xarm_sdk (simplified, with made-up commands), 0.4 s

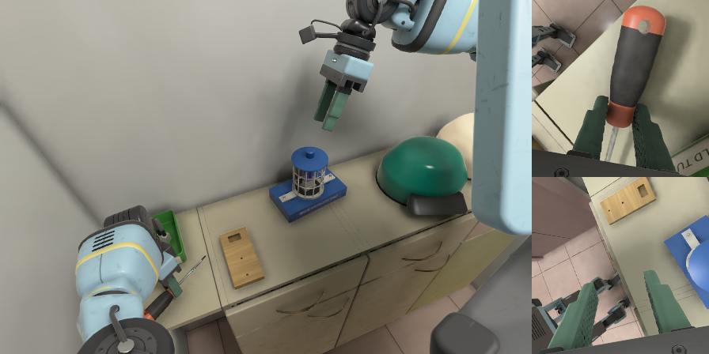R 513 -27 368, -4 44 -90, 88 -42 -24, 46. L 565 372 38, -24 -4 -97, 90 37 -23, 25. Base. Camera 176 323 690, 61 -37 -71, -57 -82 -6
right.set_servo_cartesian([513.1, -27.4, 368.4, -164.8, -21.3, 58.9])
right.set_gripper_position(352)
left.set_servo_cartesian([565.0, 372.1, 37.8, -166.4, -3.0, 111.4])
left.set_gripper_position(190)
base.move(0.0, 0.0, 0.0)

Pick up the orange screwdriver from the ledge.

right.set_servo_cartesian([527.8, -2.9, 307.3, -165.0, -21.2, 74.9])
left.set_servo_cartesian([567.3, 330.5, 86.1, -165.2, 8.1, 92.4])
left.set_gripper_position(1)
